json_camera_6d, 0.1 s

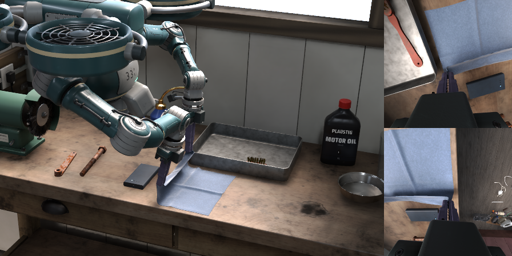R -90 154 1878, -22 79 58, -51 41 -75, 2. L -10 64 2079, -8 93 37, -51 28 -81, 2. Camera 1861, 2 -91 -42
{"right": {"position": [-0.090, 0.154, 1.878], "rotation": [0.829, 0.463, -0.315, -0.515, 0.408, -0.754], "gripper": 0.002}, "left": {"position": [-0.010, 0.064, 2.079], "rotation": [0.856, 0.252, -0.452, -0.512, 0.282, -0.812], "gripper": 0.002}}

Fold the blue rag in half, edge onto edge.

{"right": {"position": [-0.049, 0.155, 1.861], "rotation": [0.845, 0.392, -0.363, -0.516, 0.422, -0.745], "gripper": 0.005}, "left": {"position": [0.034, 0.065, 2.062], "rotation": [0.856, 0.225, -0.465, -0.515, 0.290, -0.807], "gripper": 0.005}}
